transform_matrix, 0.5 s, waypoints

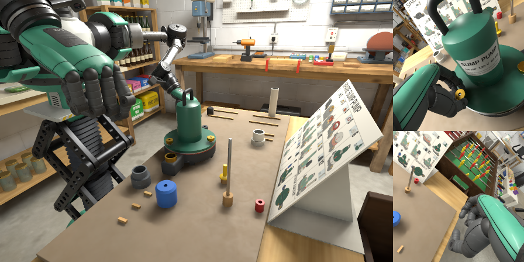R 535 -360 1124, 0 1 -100, 100 7 0, 14, tips 18 26 107, 17 68 108, 7 43 74, -10 41 66, -22 39 60. L 435 113 910, 9 -13 -99, -99 -8 -8, 15, tips 16 -31 124, 24 -61 125, 5 -61 125, -10 -40 63, -21 -39 57. Base. Camera 794 -582 1254, -38 82 -43, 91 41 -3
right matrix: -0.071 0.997 -0.002 0.535 0.997 0.071 0.008 -0.360 0.008 -0.002 -1.000 1.124; gripper: 0.014; thumb: 0.018 0.026 0.107; index: 0.017 0.068 0.108; middle: 0.007 0.043 0.074; ring: -0.010 0.041 0.066; little: -0.022 0.039 0.060
left matrix: 0.071 -0.994 0.086 0.435 -0.988 -0.082 -0.134 0.113 0.141 -0.076 -0.987 0.910; gripper: 0.015; thumb: 0.016 -0.031 0.124; index: 0.024 -0.061 0.125; middle: 0.005 -0.061 0.125; ring: -0.010 -0.040 0.063; little: -0.021 -0.039 0.057
base: 0.000 0.000 0.000

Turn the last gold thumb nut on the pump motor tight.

right matrix: -0.071 0.997 -0.003 0.536 0.997 0.071 0.007 -0.360 0.007 -0.002 -1.000 1.124; index: 0.018 0.067 0.108; ring: -0.010 0.040 0.066
left matrix: -0.227 -0.973 0.053 0.436 -0.962 0.215 -0.171 0.114 0.155 -0.089 -0.984 0.912; gripper: 0.001; thumb: 0.016 -0.059 0.113; index: 0.021 -0.046 0.120; middle: 0.005 -0.047 0.119; ring: -0.010 -0.041 0.058; little: -0.021 -0.040 0.054
